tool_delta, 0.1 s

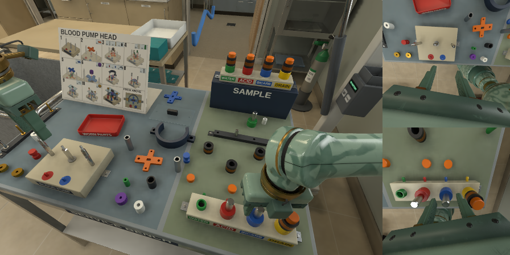R 155 425 163, 0 100 1, 100 0 -4, 47. L -336 284 278, 0 100 0, 91 0 -43, 47. Base. Head 5 45. Camera 1366, 0 71 71, 100 0 0

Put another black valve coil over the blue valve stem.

R521506471500500505500 L500500500 B500500500
